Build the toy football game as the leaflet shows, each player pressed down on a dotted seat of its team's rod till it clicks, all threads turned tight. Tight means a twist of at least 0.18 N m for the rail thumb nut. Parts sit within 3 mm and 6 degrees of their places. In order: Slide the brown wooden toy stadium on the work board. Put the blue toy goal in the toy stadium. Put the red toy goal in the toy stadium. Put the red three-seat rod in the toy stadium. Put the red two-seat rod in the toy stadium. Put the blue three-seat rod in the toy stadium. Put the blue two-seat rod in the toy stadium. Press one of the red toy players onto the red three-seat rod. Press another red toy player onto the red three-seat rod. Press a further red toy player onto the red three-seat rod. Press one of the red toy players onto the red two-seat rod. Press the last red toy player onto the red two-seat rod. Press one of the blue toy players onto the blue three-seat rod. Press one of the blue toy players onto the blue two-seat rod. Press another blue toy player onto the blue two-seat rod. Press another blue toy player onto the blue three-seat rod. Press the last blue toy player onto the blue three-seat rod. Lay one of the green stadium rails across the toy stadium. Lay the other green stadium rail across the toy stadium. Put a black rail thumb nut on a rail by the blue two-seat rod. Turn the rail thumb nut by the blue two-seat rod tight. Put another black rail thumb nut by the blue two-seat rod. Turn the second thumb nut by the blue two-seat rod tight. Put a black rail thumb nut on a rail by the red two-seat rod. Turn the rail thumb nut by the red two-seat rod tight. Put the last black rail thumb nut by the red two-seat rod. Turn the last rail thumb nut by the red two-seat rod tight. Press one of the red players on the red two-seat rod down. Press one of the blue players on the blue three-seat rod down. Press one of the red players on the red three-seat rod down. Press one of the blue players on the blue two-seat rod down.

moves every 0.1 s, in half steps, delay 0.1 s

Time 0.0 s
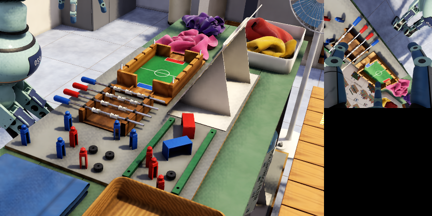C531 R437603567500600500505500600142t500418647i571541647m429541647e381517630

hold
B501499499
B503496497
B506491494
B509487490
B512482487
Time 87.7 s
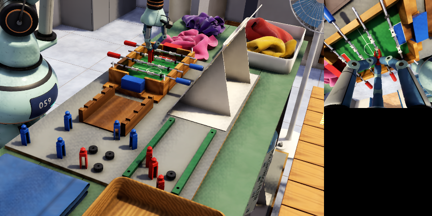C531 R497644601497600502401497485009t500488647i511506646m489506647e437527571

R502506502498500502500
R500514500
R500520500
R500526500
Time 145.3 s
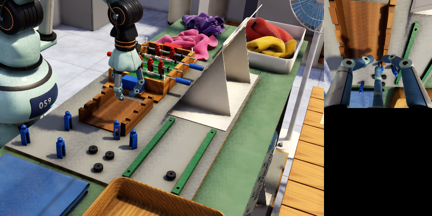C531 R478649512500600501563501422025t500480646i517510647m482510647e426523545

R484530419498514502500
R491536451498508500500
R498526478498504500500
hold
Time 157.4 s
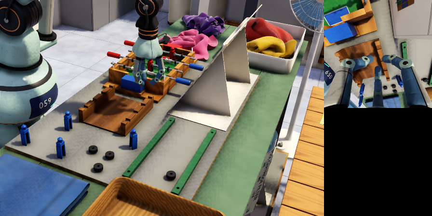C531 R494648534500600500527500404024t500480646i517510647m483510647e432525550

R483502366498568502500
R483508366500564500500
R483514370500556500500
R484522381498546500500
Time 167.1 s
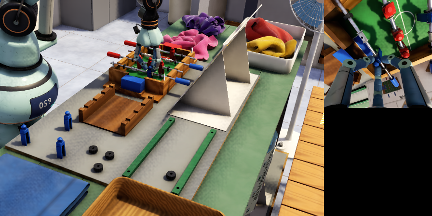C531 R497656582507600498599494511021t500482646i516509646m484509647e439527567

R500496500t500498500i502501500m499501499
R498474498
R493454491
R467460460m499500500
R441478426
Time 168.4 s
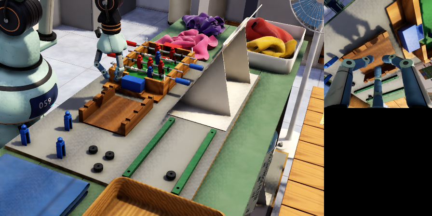C531 R465648541503600500599497511024t500480646i517510646m483510646e411516556

R421504400500500504500
R419506398500500504500
R423512400498500506500
R430520411
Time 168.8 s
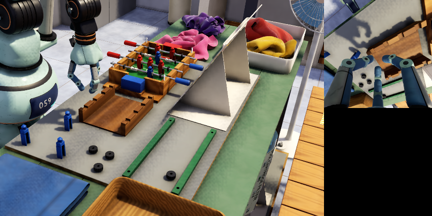C531 R448648520502600501599498511024t500480646i517510646m483510646e408516554

R450530436498500504500
R471536462
R487524481
hold
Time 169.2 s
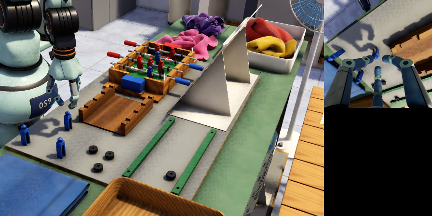C531 R437654506500600501599500511024t500480646i517510646m483510646e412518546

R498502500
hold
R500502500
R500512500500502500500
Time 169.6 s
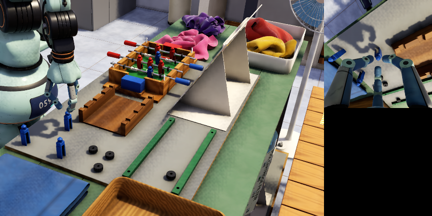C531 R436655505499600500599501511024t500480646i517510646m483510646e413518545

R500524500500504500500
R500528500
R500524500
R500514500
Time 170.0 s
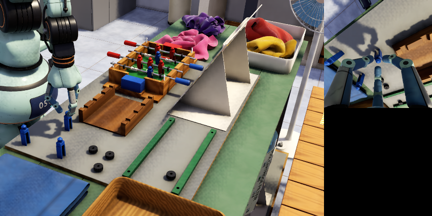C531 R436659505499600500600501509024t500480646i517510646m483510646e416520541

hold
hold
hold
Rt500504500i496498500m504498500
hold
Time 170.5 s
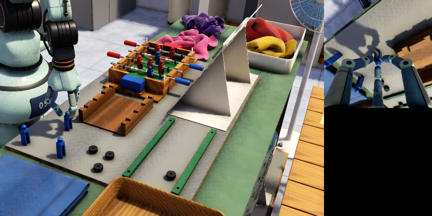C531 R436661505499600500600501509024t500480646i517510646m483510646e417521540

Rt500504500
Rt500504500i496498500m504498500
Rt500504500i496498500m504498500
Rt500504500i496498500m504498500
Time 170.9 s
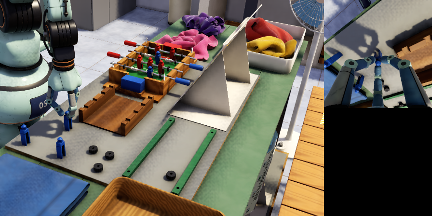C531 R436661505499600500600501510015t500485646i514508646m486508646e417521540

Rt500501499i499499499m501499499
Rt500505497i493496496m507496496
hold
Rt500506497i493496496m508496496
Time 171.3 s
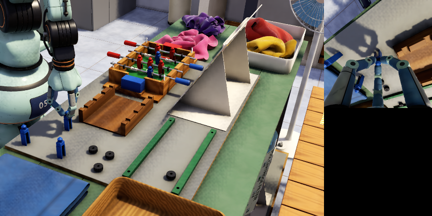C531 R436661505499600500600501510011t500487646i512507646m488507646e417521540

Ri492495496m508495496
Rt500507497i491495495m509495495
Rt500508497i490494495m510494495
Rt500508496i490494494m511494494
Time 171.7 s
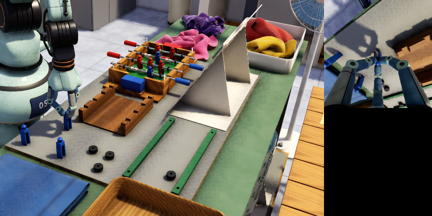C531 R436661505499600500600501510010t500487646i511507646m489506646e417521540

hold
R500490500
R500470500
R505444510
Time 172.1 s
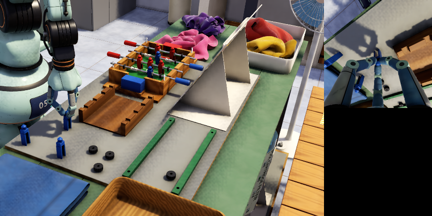C531 R436660505499600500600501509009t500488646i510506645m489506646e416520540

R514424529
R530422554t500508496i491494495m512493493
R545438579500498500500t500510496i489493494m514492492
R555458596t500511495i488492493m515491491
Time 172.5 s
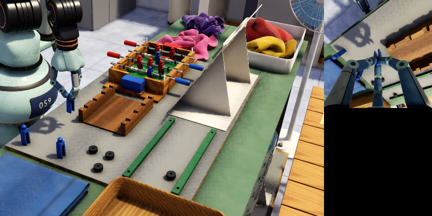C531 R439646512500600500600500509009t500488646i510506645m489506646e406515555

R560474609t500511494i487491492m516491490
R560488611502498498500
R562496613
R562500613502498498500
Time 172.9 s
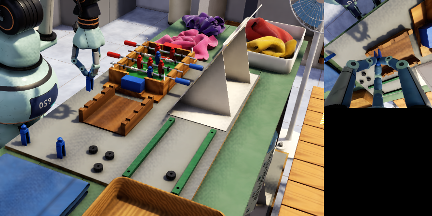C531 R452639533500600498599501511008t500488646i510506646m489506646e398513560

R562502613
R562502613502498498500
R562502613502498496500
R562504613
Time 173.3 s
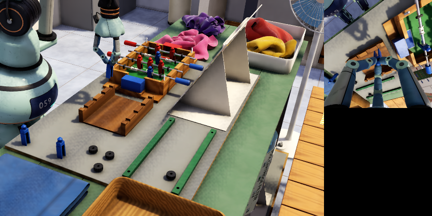C531 R467639560500600497599500512008t500488645i510506646m489506646e406515558

R560504609502500498500
R551506596
R543508579502498498500
R530514558
